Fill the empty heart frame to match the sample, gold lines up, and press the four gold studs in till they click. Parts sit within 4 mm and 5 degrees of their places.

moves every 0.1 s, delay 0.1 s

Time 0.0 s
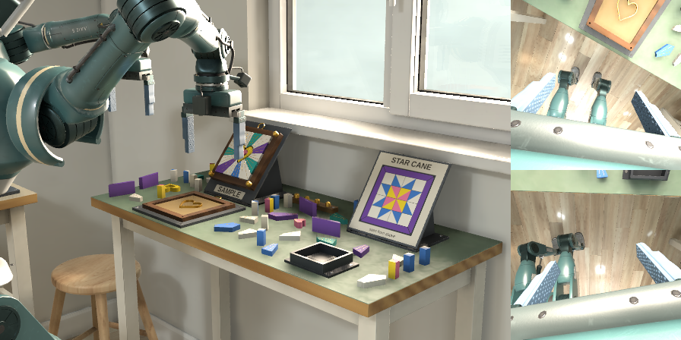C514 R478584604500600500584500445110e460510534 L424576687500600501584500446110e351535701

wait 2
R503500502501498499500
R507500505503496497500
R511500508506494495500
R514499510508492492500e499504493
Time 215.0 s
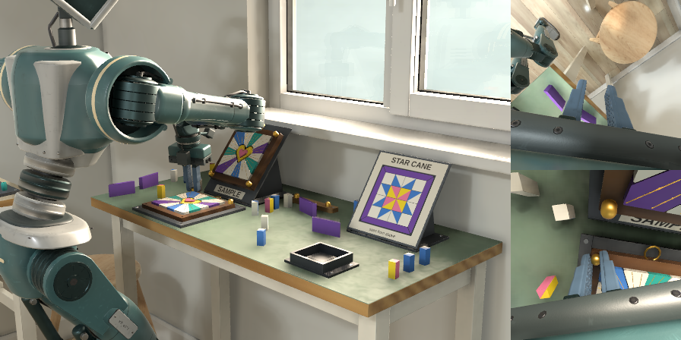C514 R456639736505599509590500456012e494574669 L377610774500600500518500598027e304557754

R500508500
R500510500
R500511500
hold
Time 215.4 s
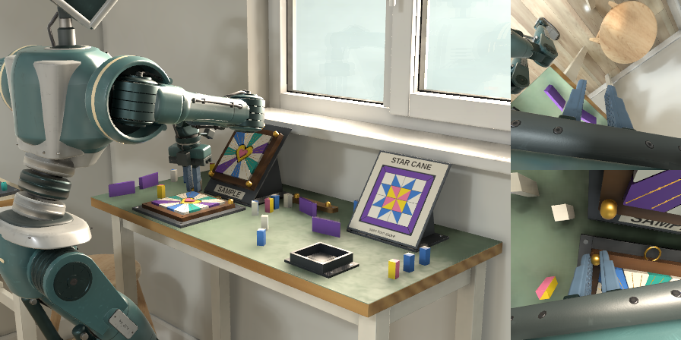C514 R456640736505599510590500456013e494574669 L377610774500600500518500598027e304557754

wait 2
R499507499
R499504499
R499502500
R499499500
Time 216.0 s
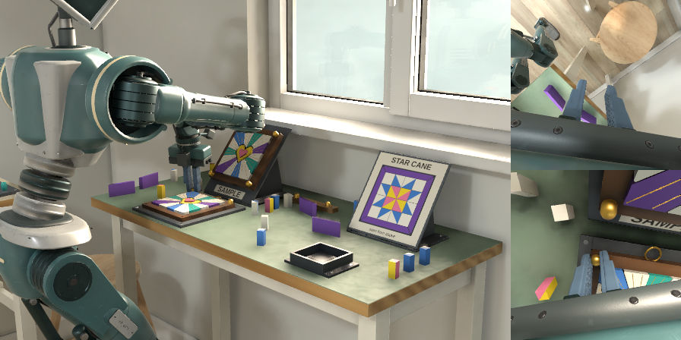C514 R456640736505599510590500456012e494575669 L377610774500600500518500598027e304557754

R499498500
R499497500
hold
R500497500
hold
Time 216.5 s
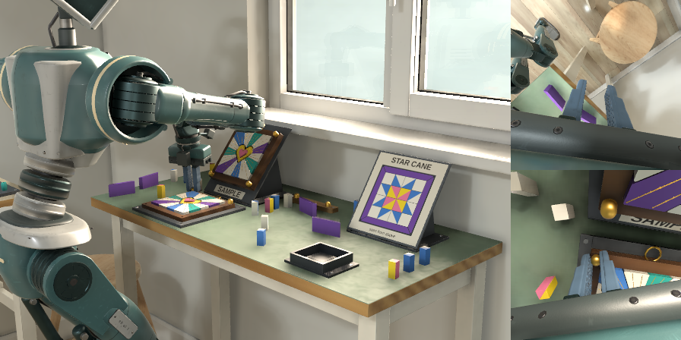C514 R456640736505599509590500456012e494574669 L377610774500600500518500598027e304557754

hold
hold
R500500500
R500501500500500500510
R500501500500500500507
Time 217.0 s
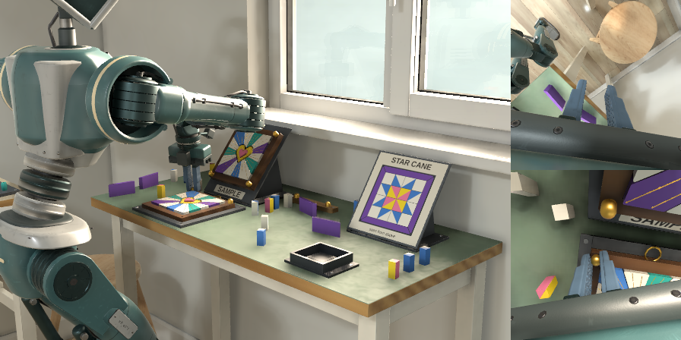C514 R456640736504599509590500456012e494574669 L377610774500600500518500598027e304557754

hold
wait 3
R501495499
R502488496499501500500
R508482486500503500500
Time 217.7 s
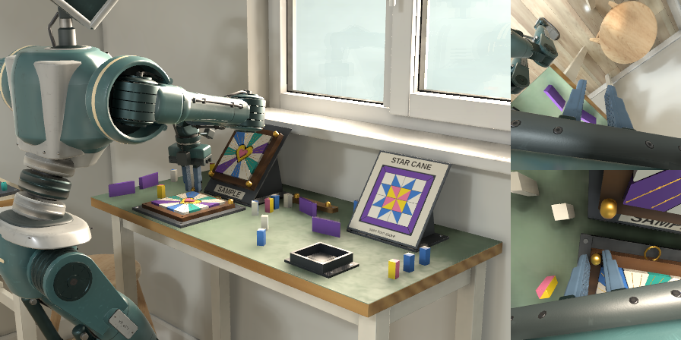C514 R456640736504599509590500456019e494574669 L377610774500600500518500598027e304557754

R515480476500506500503
R525485465500509500500
R532492457500511500500
R538498454499513500500
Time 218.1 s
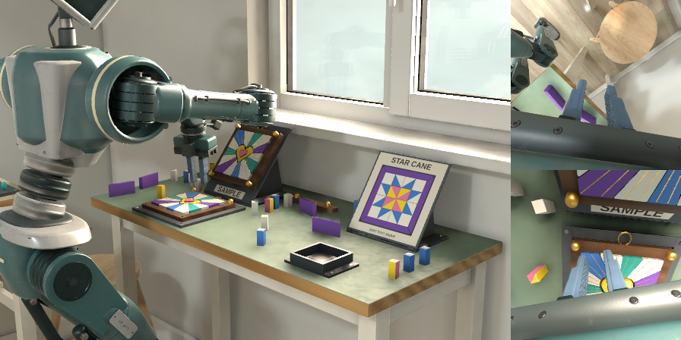C514 R462631726505599509586500449022e502570660 L377610774500600500518500598027e304557754

R542499456499513500500
R546500460499513500500
R550501465500513500500
R554501472500513500500
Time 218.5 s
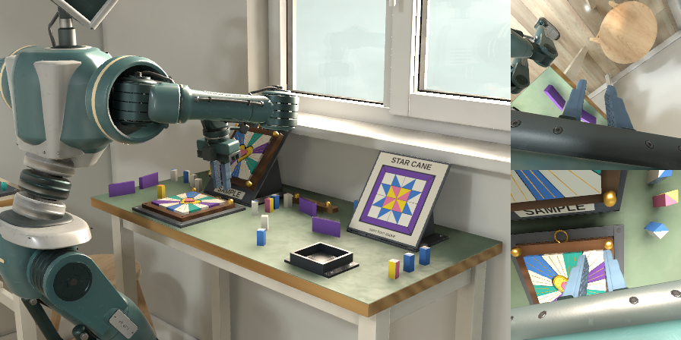C514 R480631707507599508575500434022e513568638 L377610774500600500518500598027e304557754

R557500478499513500500
R559500485499513500500
R560501491500513500500
R561501498500513500500
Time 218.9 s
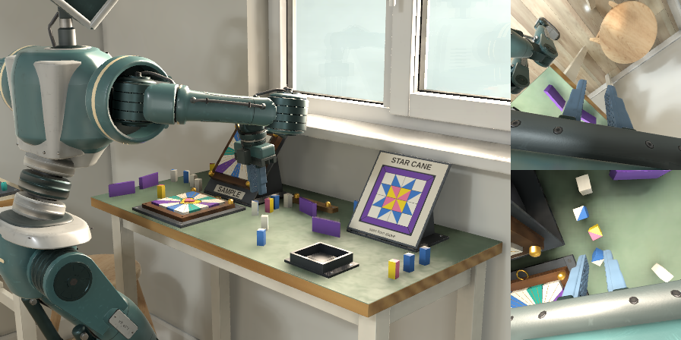C514 R501631698508600506562500422022e516567621 L377610774500600500518500598027e304557754

R560500503500512500500
R559500509500512499500
R556500513500512499500
R545502514500510499500
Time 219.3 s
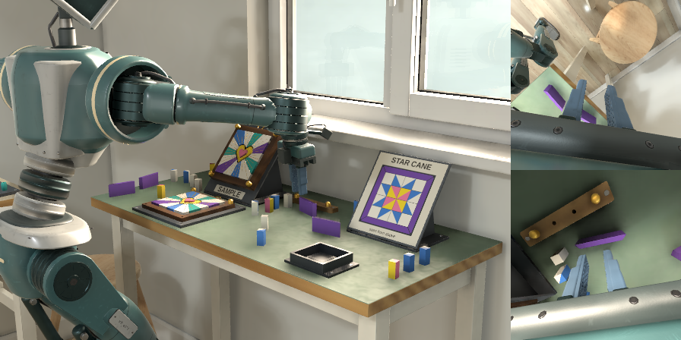C514 R531631697508600505544500410022e516567621 L377610774500600500518500598027e304557754

R533505512500507499500
R519509508500504499500
R508509504500502500500
R501506502
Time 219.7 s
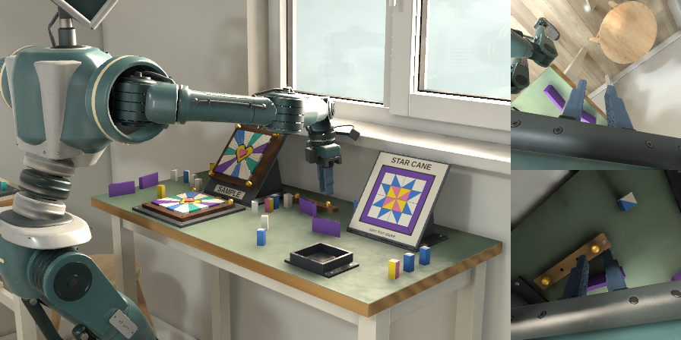C514 R545632701509600503534500406022e514568631 L377610774500600500518500598027e304557754

R500502501
R500501500500500499500
hold
hold
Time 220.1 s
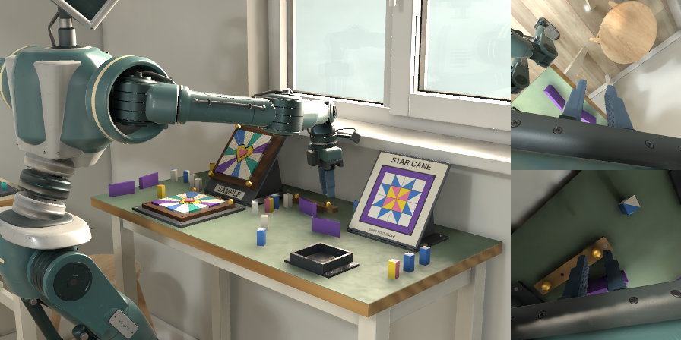C514 R547634702509600503533500406022e514569632 L377610774500600500518500598027e304557754

R500504500
R500508501
R500512501
R500513500
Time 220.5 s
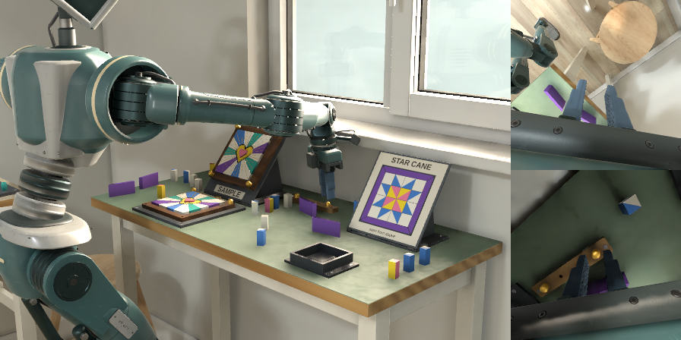C514 R546636702509600503533500406022e514570632 L377610774500600500518500598027e304557754

R500511500
R500508500
hold
R500501500
